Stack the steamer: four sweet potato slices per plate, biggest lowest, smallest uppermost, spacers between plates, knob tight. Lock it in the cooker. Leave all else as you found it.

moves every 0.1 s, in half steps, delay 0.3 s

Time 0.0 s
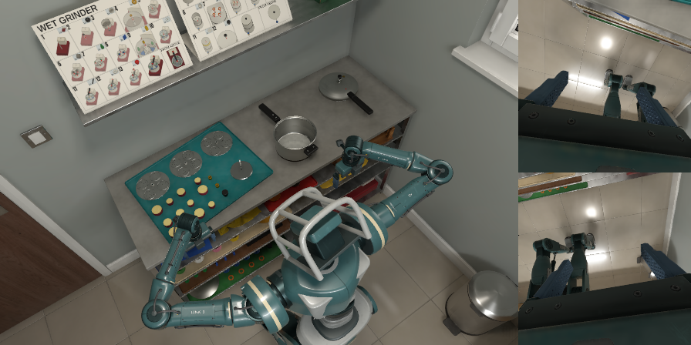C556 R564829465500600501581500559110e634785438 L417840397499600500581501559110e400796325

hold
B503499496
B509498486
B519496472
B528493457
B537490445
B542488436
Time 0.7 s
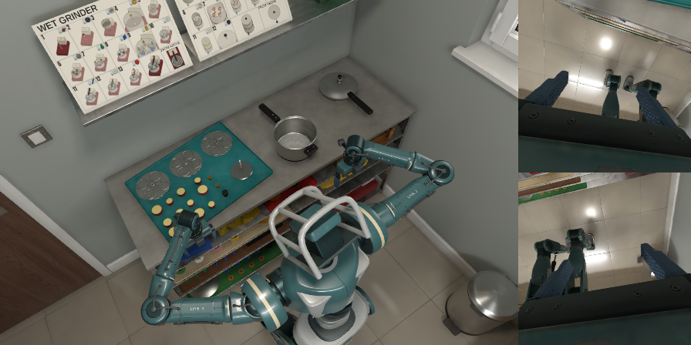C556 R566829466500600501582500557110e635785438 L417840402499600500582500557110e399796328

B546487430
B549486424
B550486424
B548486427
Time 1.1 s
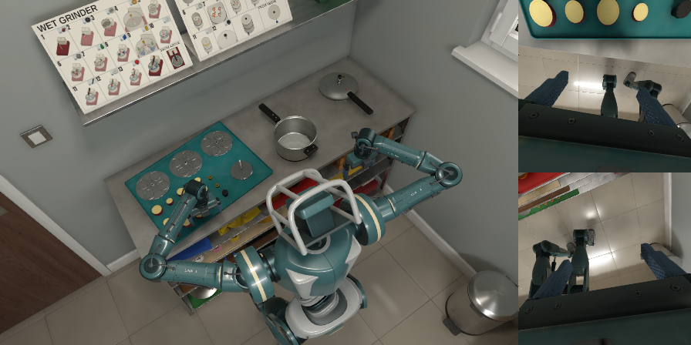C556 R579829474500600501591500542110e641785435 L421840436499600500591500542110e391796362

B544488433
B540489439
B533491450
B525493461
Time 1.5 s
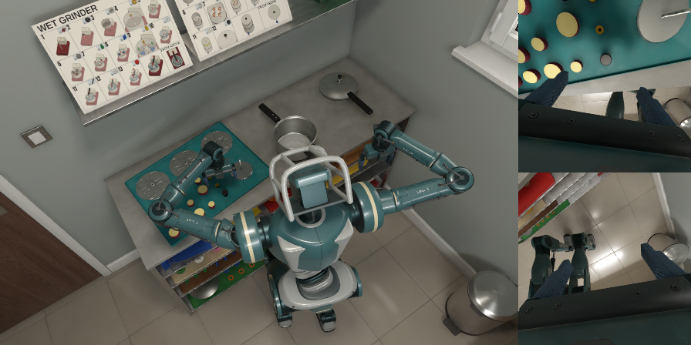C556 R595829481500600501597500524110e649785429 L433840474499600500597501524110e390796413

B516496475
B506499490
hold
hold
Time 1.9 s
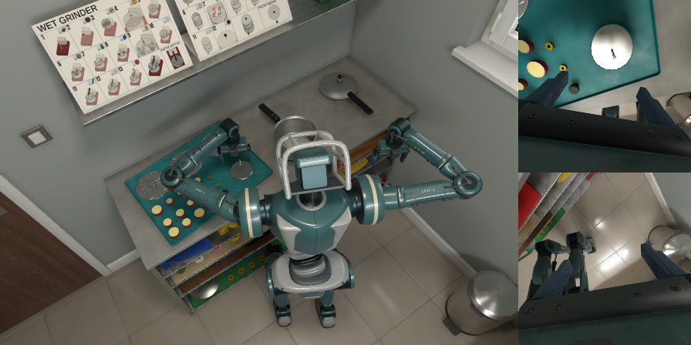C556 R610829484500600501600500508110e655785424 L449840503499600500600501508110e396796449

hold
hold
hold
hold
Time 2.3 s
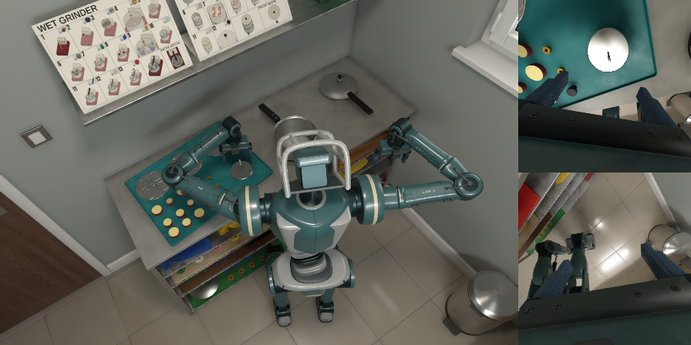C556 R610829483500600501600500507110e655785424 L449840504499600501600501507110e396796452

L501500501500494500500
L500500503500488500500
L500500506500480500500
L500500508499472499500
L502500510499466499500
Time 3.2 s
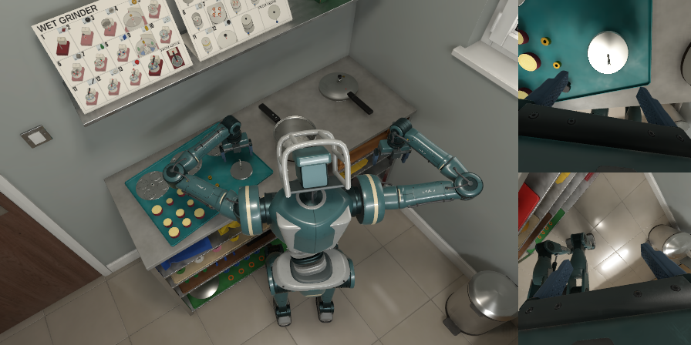C556 R610829483500600501600500507110e655785424 L450840506500600500596500527110e397796453

L502500510500466500500
L502500510500466500500
L502500507500466500500
L500500506500474500500
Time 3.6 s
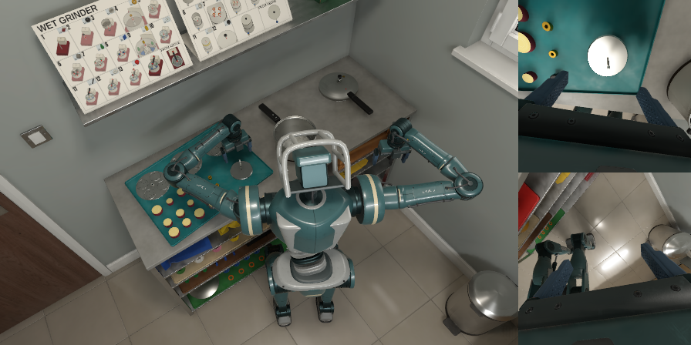C556 R610829483500600501600500507110e655785424 L450840507500600500587500549110e398796455

L500500503500484500500
L500500503
L500500500500498500500
L500500500
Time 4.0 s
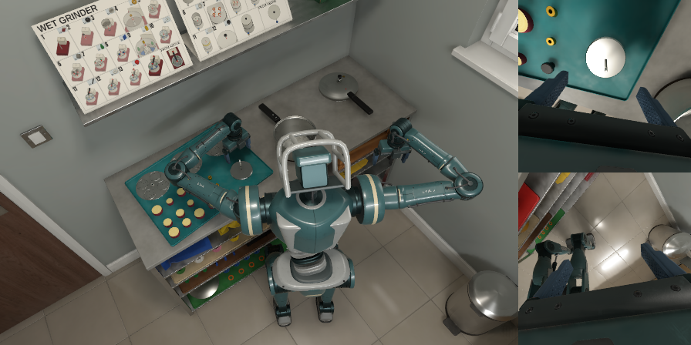C556 R610829483500600501600500507110e655785424 L450840509500600500572500570110e398796456

hold
L497500503500500500460
L491506513500502500460e501494501
L482514526500504500460
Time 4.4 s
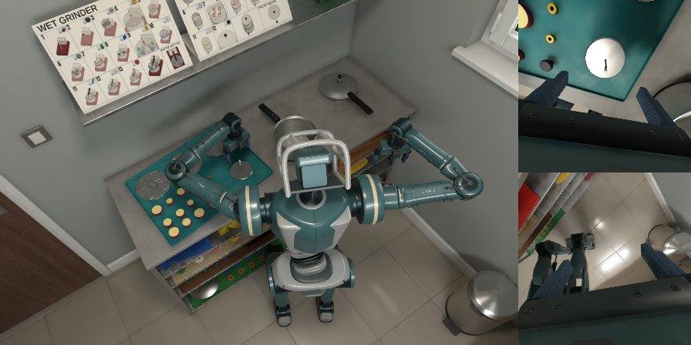C556 R610829483500600501600500507110e655785424 L450840509500600500569500572110e399796456

L466524547500508500460
L451536563500510500460
L444542574500512500460
L443542578501512501460
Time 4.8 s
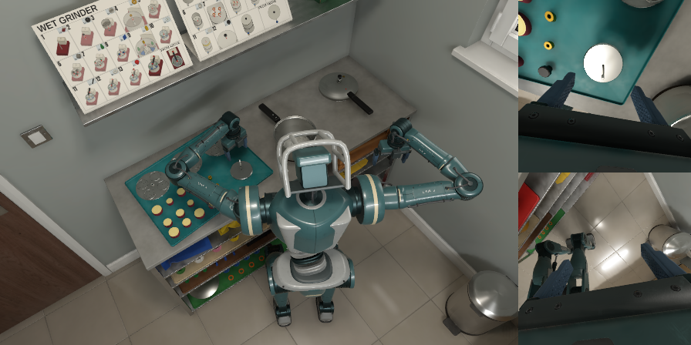C556 R610829483500600501600500507110e655785424 L448842513500600500571500571086e399796456

L443542578501512501462
L442544577501512501500
L442546577501512501500
L443546578501512501500e542512546
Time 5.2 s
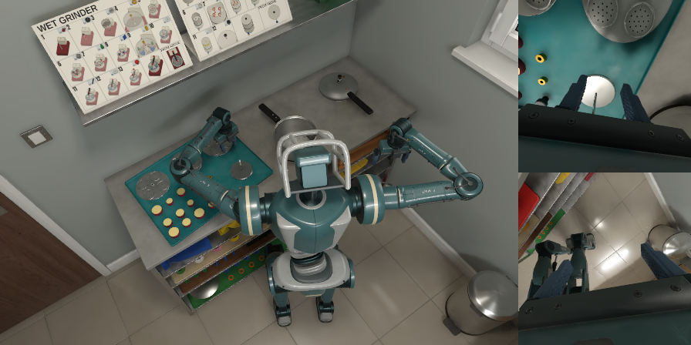C556 R610829483500600501600500507110e655785424 L437849527500600499576500565054e402799461

L446548575501512501500
L450546571503510500500
L462542552503508500500
L478530531
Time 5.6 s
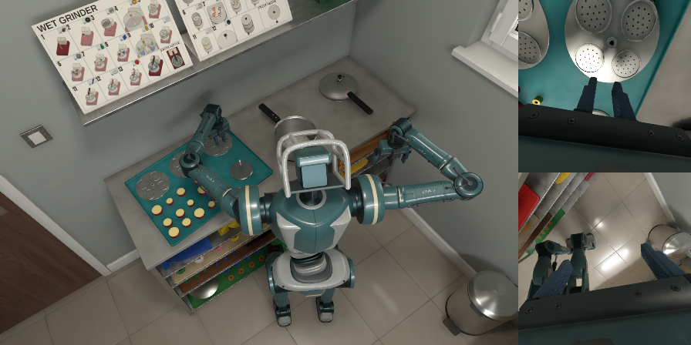C556 R610829483500600501600500507110e655785424 L424860545500600499582500558025e409803470

L489516515501502501500
hold
hold
hold
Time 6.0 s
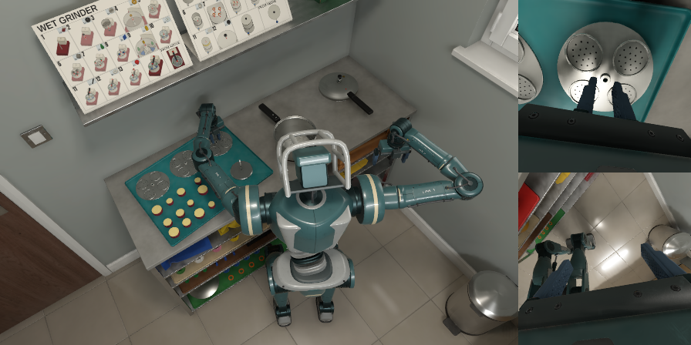C556 R610829483500600501600500507110e655785424 L417867554500600500584500554025e419807479

L500500500500498500500
L501502501500494500500
L501504501500490500500
L500506500500486500500
L501508499500486500500
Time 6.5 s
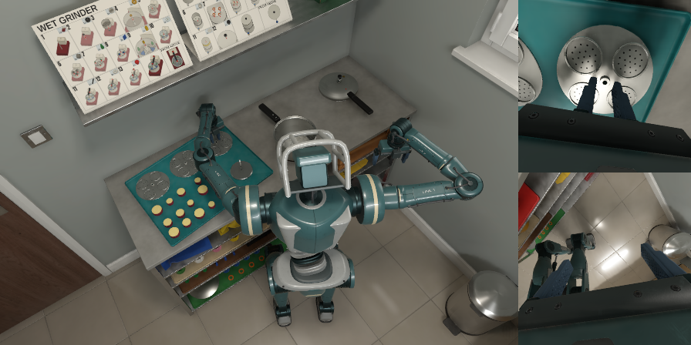C556 R610829483500600501600500507110e655785424 L416868554500600500584500554025e421807480

L501510499500488500500
L500514500500492500500
L500514500
L501510501
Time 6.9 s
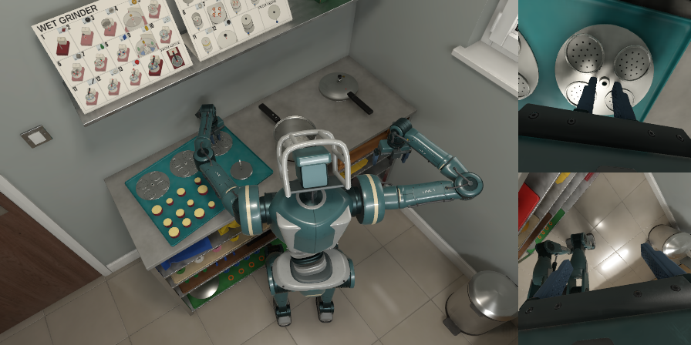C556 R610829483500600501600500507110e655785424 L417869554500600500579500561025e421808480

hold
L500500500
L499500499500500500488
hold
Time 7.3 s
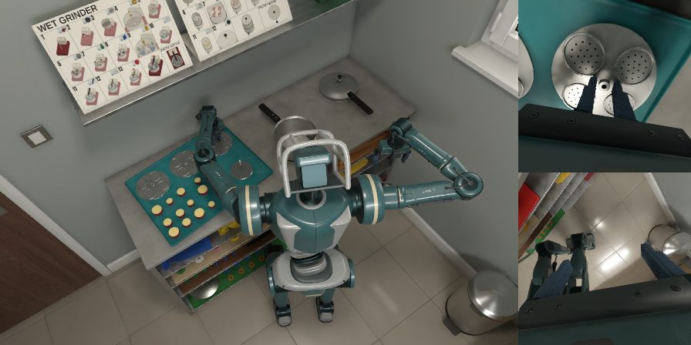C556 R610829483500600501600500507110e655785424 L417871555500600500577500564025e421809480

L500500500
hold
L500496500
L501480499500500500494
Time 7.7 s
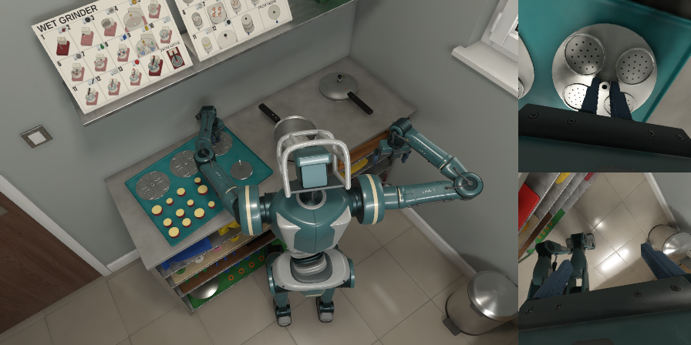C556 R610829483500600501600500507110e655785424 L417871554500600500577500564017e421809480

L505460494
L520438475500498500500
L534424453500496500500e443460456
L548422435500496500500e442458448
L557434425499494499500
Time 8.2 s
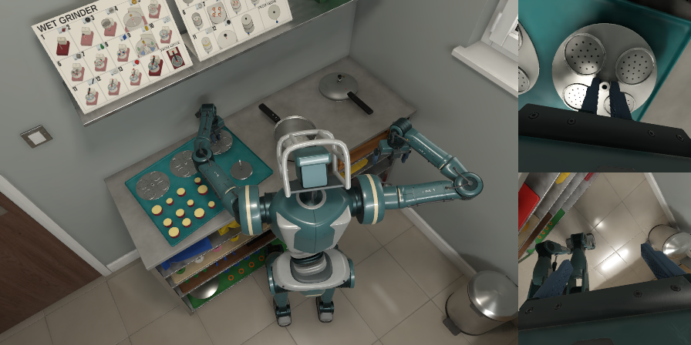C556 R610829483500600501600500507110e655785424 L417868554500600500577500564017e420807479

L562446419499494499500
L562452416499494499500
L565460413499494499500
L566466412499494499500
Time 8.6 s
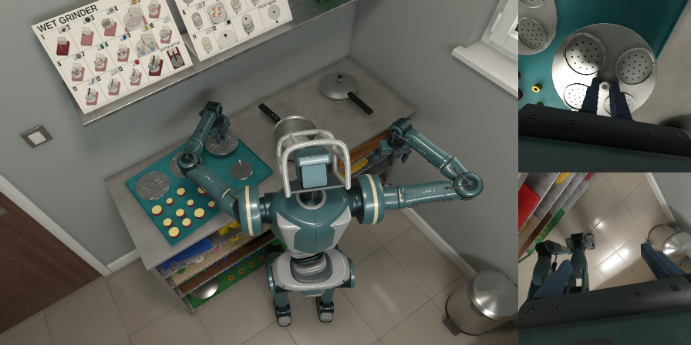C556 R610829483500600501600500507110e655785424 L428851540500600501574500567017e408800469

L568476410499494499500e478486467
L564490415499492499500
L545510441
L524526468
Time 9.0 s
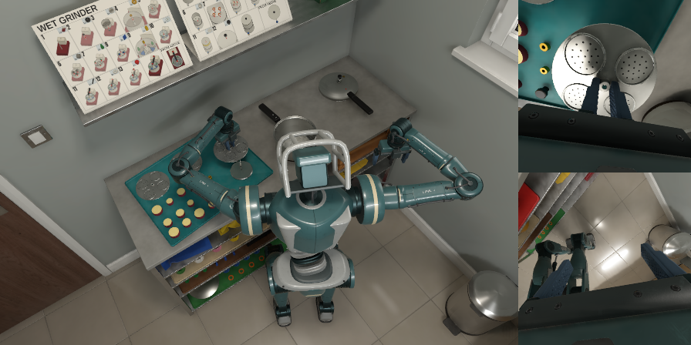C556 R610829483500600501600500507110e655785424 L442844521499600501572500570017e401798460

L509522490
L503508497
hold
hold
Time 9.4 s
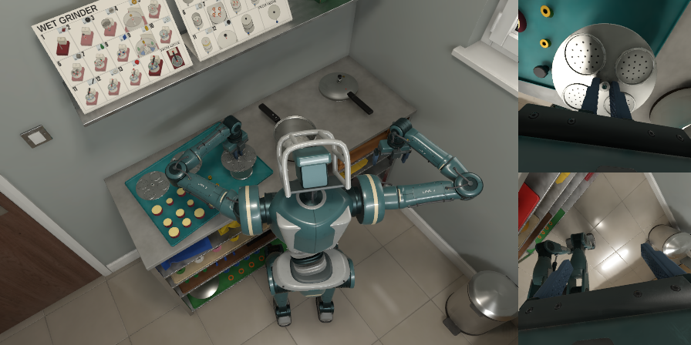C556 R610829483500600501600500507110e655785424 L450846511500600500570500572017e398797456

L500500500
L500504500
L501508501
L500510503
L499510501
L500510500
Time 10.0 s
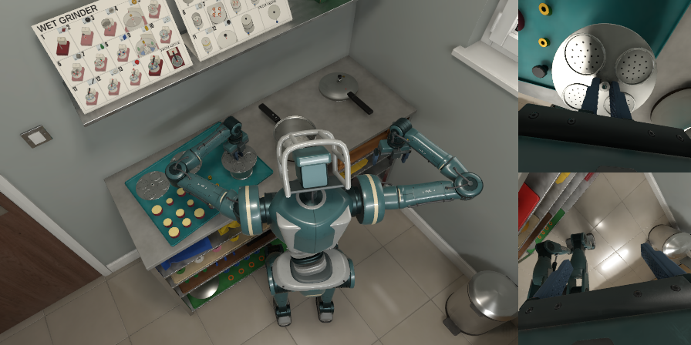C556 R610829483500600501600500507110e655785424 L450847511500600500570500572017e398798456

L501508499
L501508499
L501512499
L500500500500500500500
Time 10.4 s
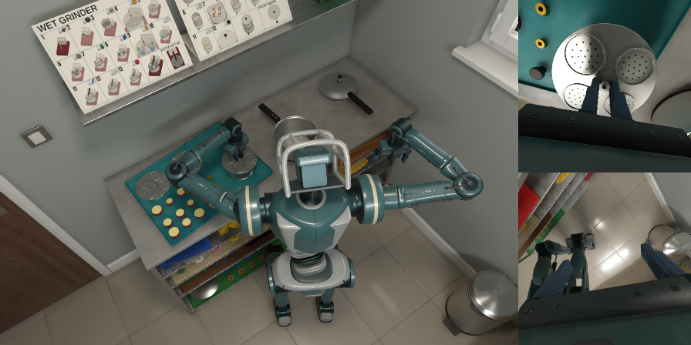C556 R610829483500600501600500507110e655785424 L450849511500600500569500572017e398799456

hold
hold
hold
hold
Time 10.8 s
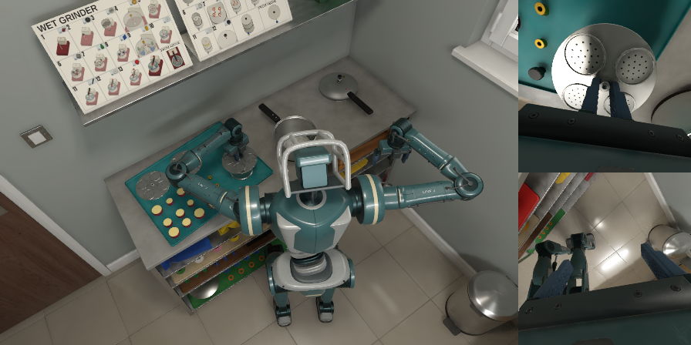C556 R610829483500600501600500507110e655785424 L450849511500600500569500572017e398799456

hold
L500500497499498499500
L500502497
L497502500
hold
L497500500
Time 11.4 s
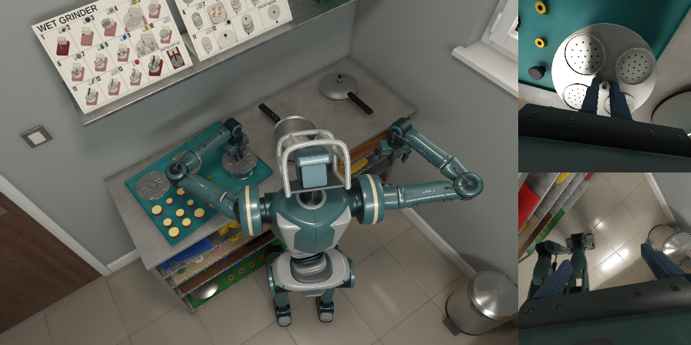C556 R610829483500600501600500507110e655785424 L450850511500600500569500572017e398799456

L497500497
hold
L500500497499500501500
L501500499
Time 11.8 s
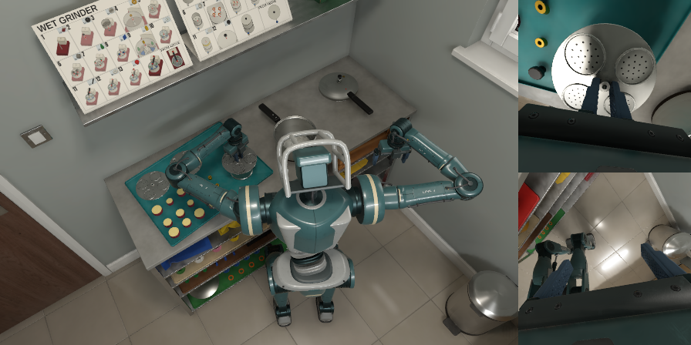C556 R610829483500600501600500507110e655785424 L450850511501600500569500572017e398799456

L503500500
hold
L503498503
L500498503
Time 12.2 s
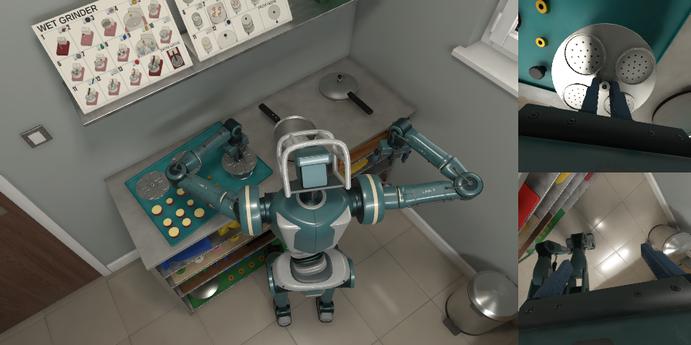C556 R610829483500600501600500507110e655785424 L450850510500600499569500573017e398799456

L497498503
L497500500
L499500499
hold
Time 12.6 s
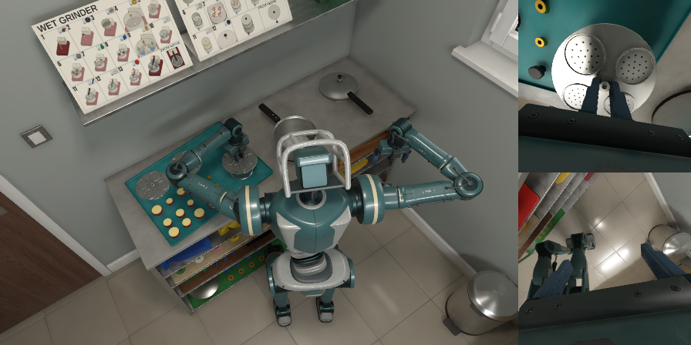C556 R610829483500600501600500507110e655785424 L450850511500600499569501572017e399799456

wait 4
L500504500
L501508499
L501512499
L500512500
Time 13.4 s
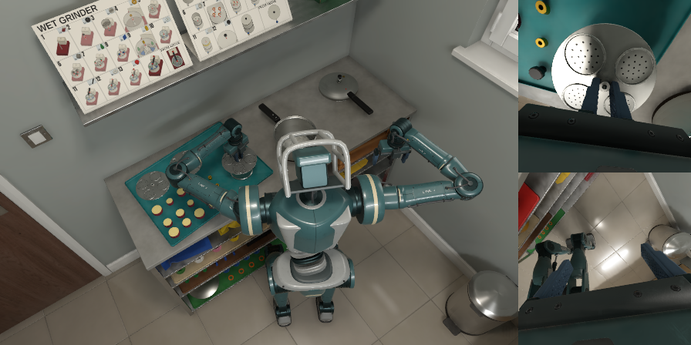C556 R610829483500600501600500507110e655785424 L450850511500600499569500572017e398799456

L500510500
L500510500
L500510500
L500512500
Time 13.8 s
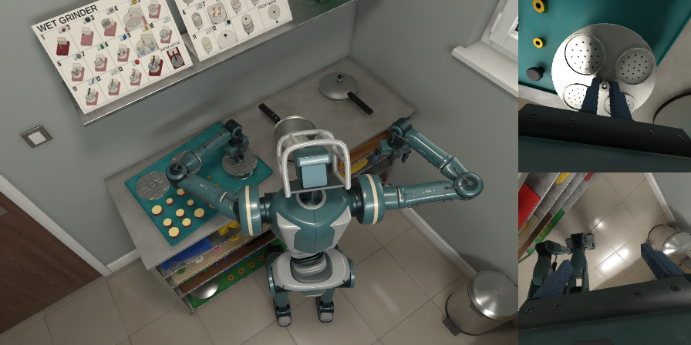C556 R610829483500600501600500507110e655785424 L450852510500600499569501572017e398800456

L500510500
L500510500
L500510500
L500510500
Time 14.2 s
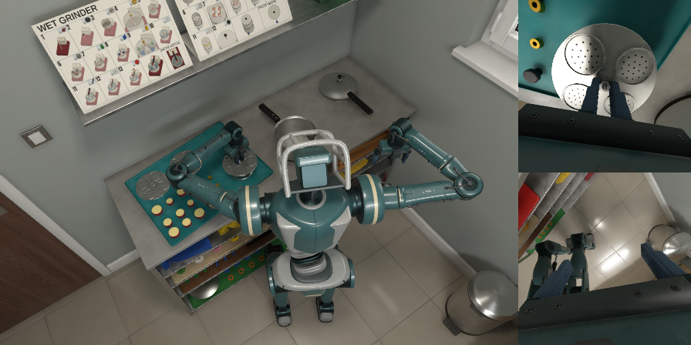C556 R610829483500600501600500507110e655785424 L450855511500600499569501572017e398801456

L500510500
L500510500
L500512500
L500510500
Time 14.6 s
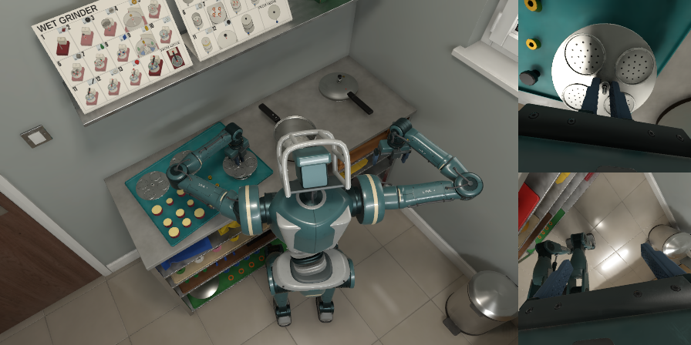C556 R610829483500600501600500507110e655785424 L450857511500600499569501572017e398802456

L500510500
L500510500
L500510500
L500510500
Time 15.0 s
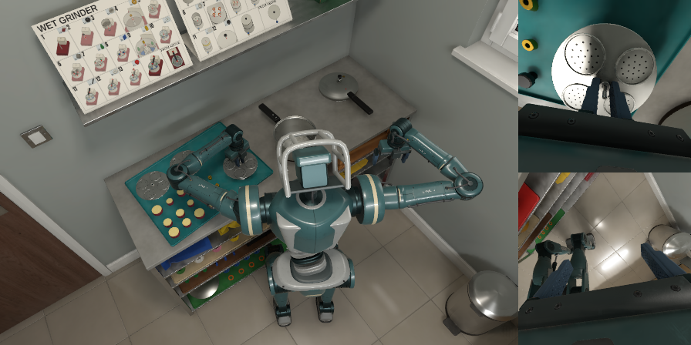C556 R610829483500600501600500507110e655785424 L450860511500600499569501572017e398803456

L500512500
L501512499
L501510499
L500510500
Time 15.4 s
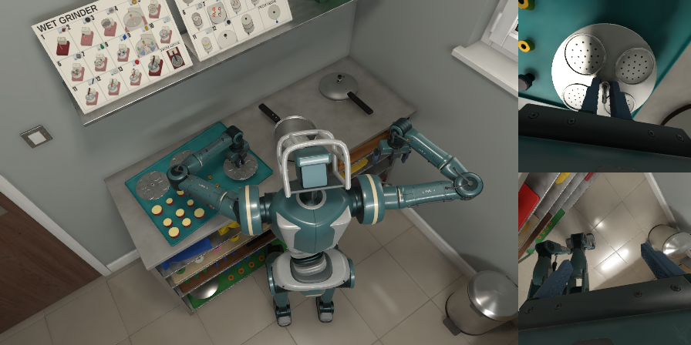C556 R610829483500600501600500507110e655785424 L450862511500600499569500572017e398804456

L500510500
L500510500
L500510500
L500510500
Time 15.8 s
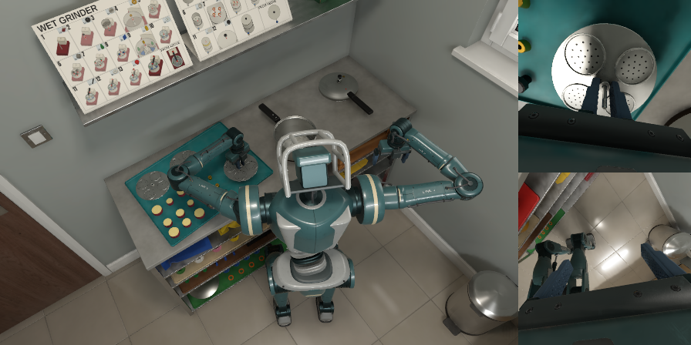C556 R610829483500600501600500507110e655785424 L450864510500600499569501572017e398805456

L500510500
L500510500
L500510500
L500510500
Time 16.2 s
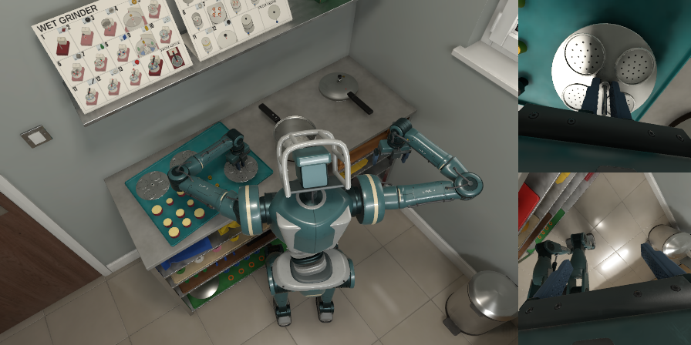C556 R610829483500600501600500507110e655785424 L450867511500600499569501572017e399806456

hold
L500502500
hold
hold
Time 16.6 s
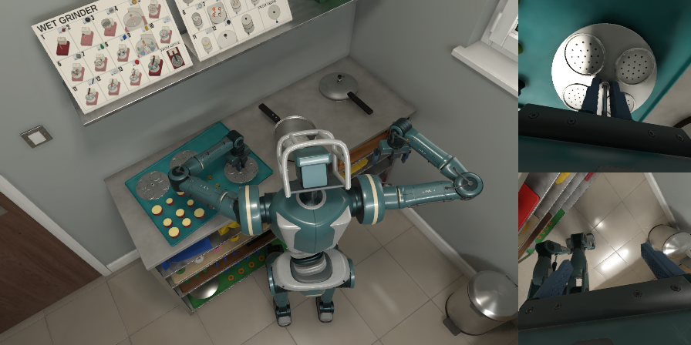C556 R610829483500600501600500507110e655785424 L450869511500600499569501572017e399806456

L500500500500502500510
L500500500500502500507
hold
hold
L500490500
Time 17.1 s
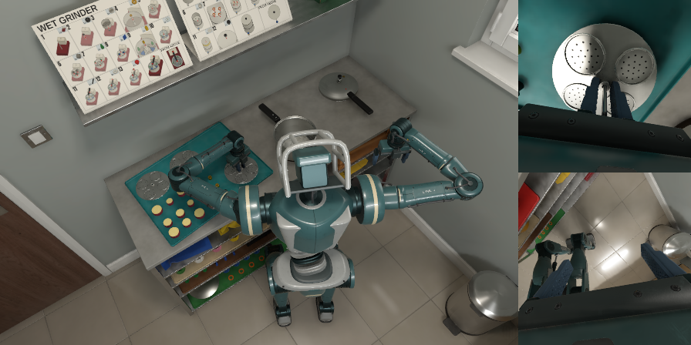C556 R610829483500600501600500507110e655785424 L450869511500600499569500572023e399807456

L500472500
L499442499501498499538e497472497
L497414497
L493396496500500500500
